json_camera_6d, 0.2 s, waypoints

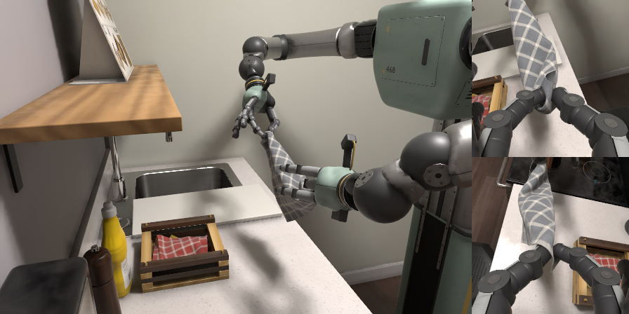R 79 -63 894, 14 85 -51, -90 -11 -43, 0, tips 0 -7 146, 23 78 145, 0 9 148, -23 78 145. L 170 61 702, -14 3 99, 97 20 13, 0, tips 0 9 145, 23 -77 146, 0 -7 149, -23 -77 145. Base. Camera 1465, -1 -94 -33
{"right": {"position": [0.079, -0.063, 0.894], "rotation": [0.419, -0.513, -0.749, -0.898, -0.110, -0.427], "gripper": 0.000, "thumb": [0.000, -0.007, 0.146], "index": [0.023, 0.078, 0.145], "middle": [0.000, 0.009, 0.148], "ring": [-0.023, 0.078, 0.145]}, "left": {"position": [0.170, 0.061, 0.702], "rotation": [0.194, -0.979, 0.062, 0.971, 0.201, 0.128], "gripper": 0.000, "thumb": [0.000, 0.009, 0.145], "index": [0.023, -0.077, 0.146], "middle": [0.000, -0.007, 0.149], "ring": [-0.023, -0.077, 0.145]}, "base": [0.000, 0.000, 0.000]}

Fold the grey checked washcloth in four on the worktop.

{"right": {"position": [0.080, -0.074, 0.894], "rotation": [0.453, -0.416, -0.789, -0.887, -0.123, -0.444], "gripper": 0.000, "thumb": [0.000, 0.023, 0.126], "index": [0.023, 0.078, 0.145], "middle": [0.000, -0.034, 0.116], "ring": [-0.023, 0.078, 0.145]}, "left": {"position": [0.165, 0.083, 0.719], "rotation": [0.133, -0.991, 0.026, 0.974, 0.135, 0.180], "gripper": 0.000, "thumb": [0.000, -0.007, 0.138], "index": [0.023, -0.077, 0.146], "middle": [0.000, 0.019, 0.135], "ring": [-0.023, -0.077, 0.146]}, "base": [0.000, 0.000, 0.000]}
